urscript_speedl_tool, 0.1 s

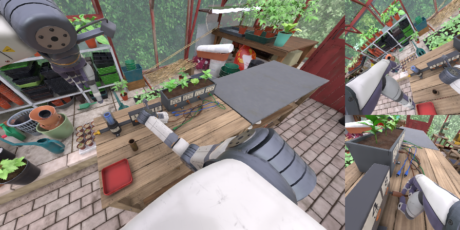R -78 628 543, -14 89 43, 95 0 31, 0, tips 16 37 106, 19 54 108, 6 45 62, -10 43 56, -22 42 51. L -257 224 315, 0 100 0, 63 0 -77, 96, tips 15 12 123, 21 -106 124, 4 -106 125, -13 -107 122, -28 -104 102. Base. Camera 1452, 0 74 68, 100 0 0

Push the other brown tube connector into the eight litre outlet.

speedl(in_tool([0.021, -0.012, -0.016, 0.00, 0.00, 0.00]), a=5) # right
rq_move(255) # right
set_thumb([0.000, 0.000, 0.000]) # right
set_index([0.000, 0.000, 0.000]) # right
set_middle([0.000, 0.000, 0.000]) # right
set_ring([0.000, 0.000, 0.000]) # right
set_little([0.000, 0.000, 0.000]) # right
speedl(in_tool([0.000, 0.000, 0.000, 0.00, 0.00, 0.00]), a=5) # left
rq_move(0) # left
set_thumb([0.000, 0.000, 0.000]) # left
set_index([0.000, 0.000, 0.000]) # left
set_middle([0.000, 0.000, 0.000]) # left
set_ring([0.000, 0.000, 0.000]) # left
set_little([0.000, 0.000, 0.000]) # left
set_base([0.000, 0.000, 0.00])
